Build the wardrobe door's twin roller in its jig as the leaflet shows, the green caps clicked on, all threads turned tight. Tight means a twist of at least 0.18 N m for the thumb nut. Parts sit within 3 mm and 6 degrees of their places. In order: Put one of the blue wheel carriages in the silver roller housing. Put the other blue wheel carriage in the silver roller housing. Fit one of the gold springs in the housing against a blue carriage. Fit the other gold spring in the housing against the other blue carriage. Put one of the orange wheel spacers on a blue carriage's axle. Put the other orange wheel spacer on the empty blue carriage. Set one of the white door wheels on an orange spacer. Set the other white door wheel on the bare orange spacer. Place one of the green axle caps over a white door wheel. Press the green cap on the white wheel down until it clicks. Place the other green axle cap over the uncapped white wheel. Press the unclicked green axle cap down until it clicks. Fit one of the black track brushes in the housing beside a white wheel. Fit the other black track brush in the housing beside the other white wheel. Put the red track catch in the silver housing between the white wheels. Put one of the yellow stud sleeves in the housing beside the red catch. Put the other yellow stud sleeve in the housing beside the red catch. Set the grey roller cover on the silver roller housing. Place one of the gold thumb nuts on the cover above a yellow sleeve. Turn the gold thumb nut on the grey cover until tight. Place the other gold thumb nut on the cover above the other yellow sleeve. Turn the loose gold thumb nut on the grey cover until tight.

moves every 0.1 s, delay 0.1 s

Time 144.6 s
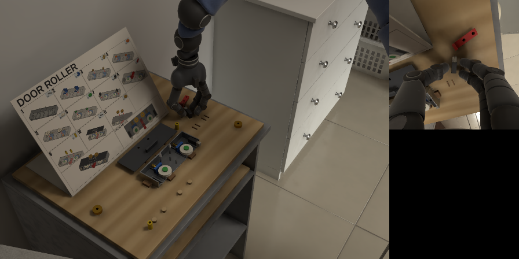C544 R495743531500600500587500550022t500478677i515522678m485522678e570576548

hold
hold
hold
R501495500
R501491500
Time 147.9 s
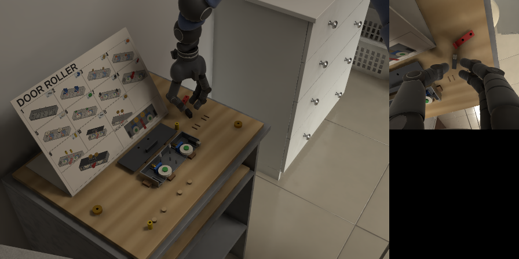C544 R495736531500600500587500550022t500478677i515522678m485522678e573571547

R502506500
R502511500
R501514499
R501511499
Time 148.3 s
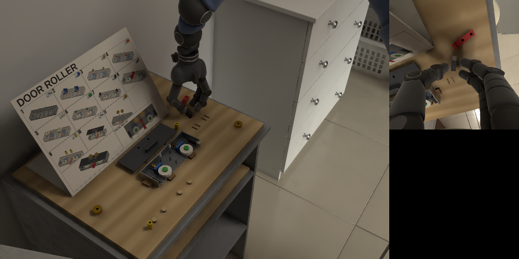C544 R495741531500600500587500550022t500478677i515522678m485522678e571574548

R501506500
hold
hold
R501498499
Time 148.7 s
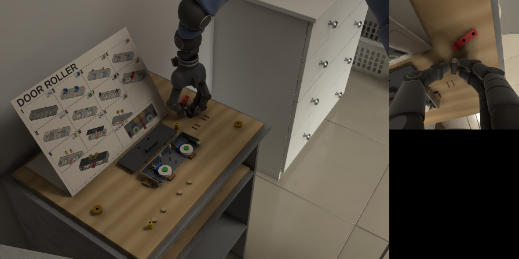C544 R495743531500600500587500550022t500478677i515522678m485522678e570575548

hold
hold
hold
R502495500
R502491500
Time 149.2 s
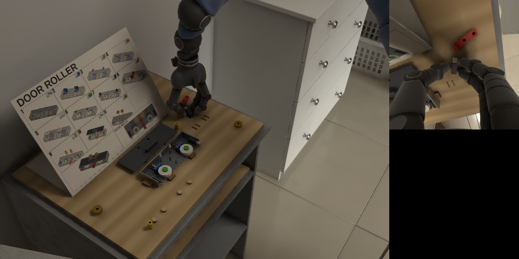C544 R495742531500600500587500550022t500478677i515522678m485522678e570575548

R501486500
R501483500
R501485499
R501491499
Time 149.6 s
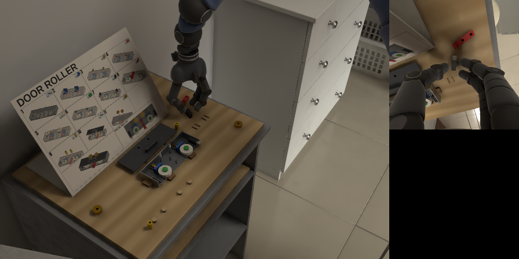C544 R495737531500600500587500550022t500478677i515522678m485522678e573572547

R501495500
hold
hold
hold
R502502500
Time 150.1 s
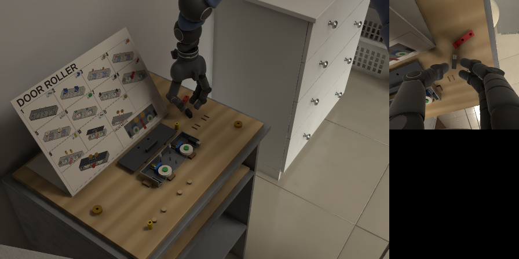C544 R495736531500600500587500550022t500478677i515522678m485522678e573571547

R501506500
R501511500
R501514499
R501511499
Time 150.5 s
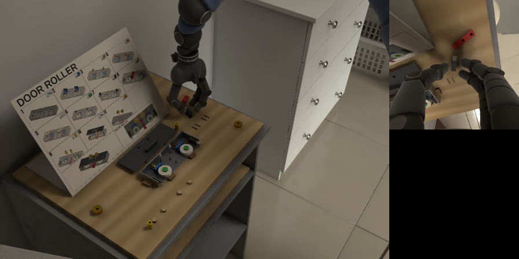C544 R495741531500600500587500550022t500478677i515522678m485522678e571574548

R501506500
hold
hold
hold
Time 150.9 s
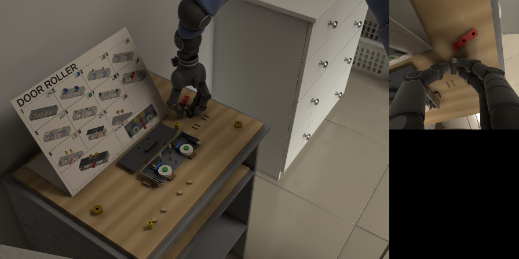C544 R495743531500600500587500550022t500478677i515522678m485522678e570575548

R501496499
R501492499
R501486500
R501482500
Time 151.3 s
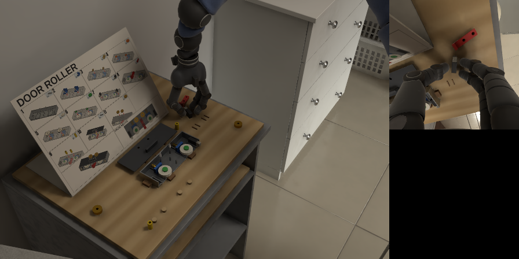C544 R495740531500600500587500550022t500478677i515522678m485522678e571574547

R501484499
R502490499
hold
hold
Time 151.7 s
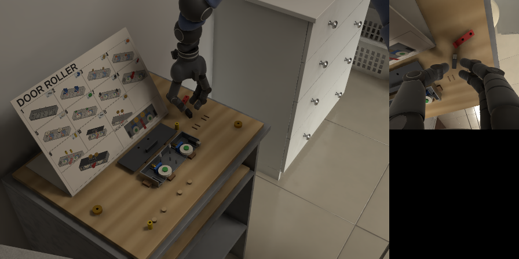C544 R495736531500600500587500550022t500478677i515522678m485522678e573571546

hold
hold
R501502500
R501506500
